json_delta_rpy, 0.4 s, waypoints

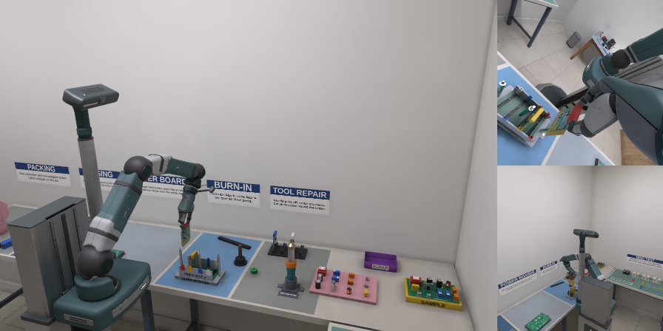R 152 446 246, -14 0 -99, 0 -100 0, 22, tips 15 21 124, 15 70 125, 7 45 63. Base. Camera 898 -882 969, -31 91 -29, 95 31 -3

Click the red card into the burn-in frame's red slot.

{"arm": {"position": {"x": -4.2, "y": -1.2, "z": -61.3}, "rotation": {"roll": 0.2, "pitch": -0.7, "yaw": -0.4}, "grip": 0.06, "thumb": {"thumb_x": 1.1, "thumb_y": 18.1, "thumb_z": -3.9}, "index": {"index_x": 2.7, "index_y": -17.1, "index_z": -4.3}, "middle": {"middle_x": 0.0, "middle_y": 0.0, "middle_z": -0.1}}, "base": {"forward": -0.1, "left": 0.0, "turn_left": 0.0}}
